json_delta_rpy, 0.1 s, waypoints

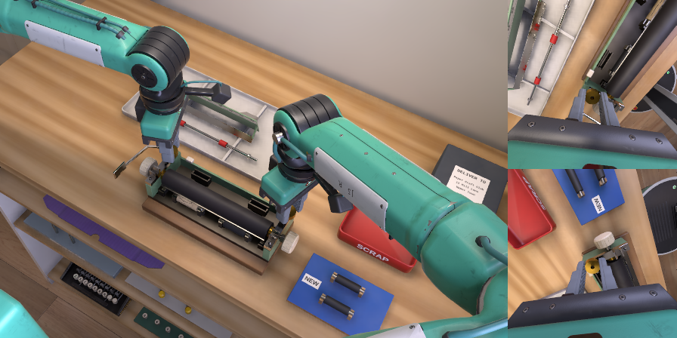R 529 -237 92, -1 0 -100, -96 27 1, 23. L 526 1 90, 0 0 -100, -94 -35 0, 23. Base. Camera 102 -382 812, 52 27 -81, 51 -86 5

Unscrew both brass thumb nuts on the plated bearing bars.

{"right": {"position": {"x": 0.1, "y": -0.4, "z": -0.4}, "rotation": {"roll": 0.1, "pitch": 0.0, "yaw": 29.2}, "grip": 0.00}, "left": {"position": {"x": 0.1, "y": 0.2, "z": 0.0}, "rotation": {"roll": 0.3, "pitch": 0.1, "yaw": 29.2}, "grip": 0.00}, "base": {"forward": -0.6, "left": 0.1, "turn_left": 0.0}}
